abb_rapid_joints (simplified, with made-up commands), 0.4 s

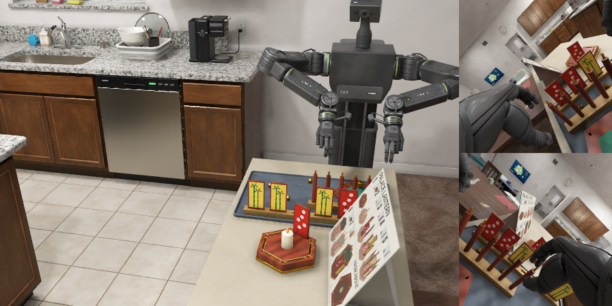R joints 109 34 -121 108 40 -59 97, 598 -109 200, 26 0 -97, 97 1 26, 26, tips 13 20 105, 20 59 106, 5 59 105, -8 34 56, -18 33 50. L joints 98 36 -108 108 37 -66 90, 596 100 200, 26 0 -97, -97 0 -26, 54, tips 13 -6 104, 20 -72 105, 5 -72 105, -8 -34 56, -18 -33 50. Torso joints 770. Base. Camera 2255 -92 979, -88 -21 -43, -22 98 -2
T_ROB_R: MoveAbsJ [108.6,33.9,-121.1,108.4,40.4,-58.9,97.1], v10, fine, tool0;
T_ROB_R: g_MoveTo 26.2;
T_ROB_R: Set_thumb [12.6,19.9,104.8];
T_ROB_R: Set_index [19.7,58.7,105.6];
T_ROB_R: Set_middle [4.9,58.6,105.3];
T_ROB_R: Set_ring [-8.2,33.8,56.0];
T_ROB_R: Set_little [-18.0,32.8,49.7];
T_ROB_L: MoveAbsJ [97.9,36.3,-107.7,108.3,37.5,-66.3,90.1], v10, fine, tool0;
T_ROB_L: g_MoveTo 53.9;
T_ROB_L: Set_thumb [12.8,-5.8,104.3];
T_ROB_L: Set_index [20.1,-72.2,105.2];
T_ROB_L: Set_middle [5.0,-72.4,105.3];
T_ROB_L: Set_ring [-8.2,-33.8,55.7];
T_ROB_L: Set_little [-18.1,-33.1,50.4];
Set_torso [770.2];
Set_base [0.0,0.0,0.0];

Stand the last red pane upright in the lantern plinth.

T_ROB_R: MoveAbsJ [108.5,33.9,-121.1,108.3,40.4,-58.8,97.0], v10, fine, tool0;
T_ROB_R: g_MoveTo 25.7;
T_ROB_R: Set_thumb [12.7,20.4,104.9];
T_ROB_R: Set_index [19.1,58.2,105.6];
T_ROB_R: Set_middle [4.2,58.4,105.3];
T_ROB_R: Set_ring [-8.2,33.8,56.1];
T_ROB_R: Set_little [-18.0,32.9,50.2];
T_ROB_L: MoveAbsJ [96.5,30.6,-106.5,96.1,41.4,-61.3,84.4], v150, fine, tool0;
T_ROB_L: g_MoveTo 30.7;
T_ROB_L: Set_thumb [12.8,-19.4,104.4];
T_ROB_L: Set_index [20.1,-59.7,105.2];
T_ROB_L: Set_middle [5.0,-59.8,105.3];
T_ROB_L: Set_ring [-8.0,-33.8,55.9];
T_ROB_L: Set_little [-17.8,-33.1,50.0];
Set_base [0.1,0.1,0.0];
